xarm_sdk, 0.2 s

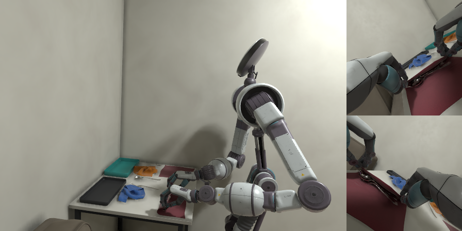R 465 137 46, 57 12 -81, 80 16 58, 0, tips 21 52 152, 30 68 154, 6 68 152. L 459 331 55, 57 -11 -81, -80 16 -58, 0, tips 22 -52 150, 29 -68 153, 6 -68 152. Base. Camera 266 1489 704, 16 -98 -14, -98 -17 6
right.set_servo_cartesian([465.5, 137.2, 46.2, 144.2, -0.1, 101.3])
right.set_gripper_position(0)
right.move_thumb(21.3, 51.6, 151.7)
right.move_index(29.9, 68.2, 154.1)
right.move_middle(5.8, 67.5, 152.2)
left.set_servo_cartesian([458.7, 331.4, 55.1, -144.4, 0.0, -101.2])
left.set_gripper_position(0)
left.move_thumb(21.9, -52.0, 150.0)
left.move_index(29.2, -68.4, 153.2)
left.move_middle(6.2, -68.2, 152.0)
base.move(0.0, 0.0, 0.0)

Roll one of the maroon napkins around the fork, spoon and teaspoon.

right.set_servo_cartesian([458.0, 136.6, 40.8, 147.6, 0.0, 101.3])
right.move_thumb(22.9, 62.0, 147.7)
right.move_index(29.6, 59.4, 150.6)
right.move_middle(5.9, 66.3, 151.6)
left.set_servo_cartesian([451.7, 330.8, 51.4, -147.6, 0.0, -101.3])
left.move_thumb(23.5, -59.3, 147.3)
left.move_index(29.0, -60.4, 150.2)
left.move_middle(6.2, -68.1, 151.5)
base.move(-0.1, 0.0, 0.0)
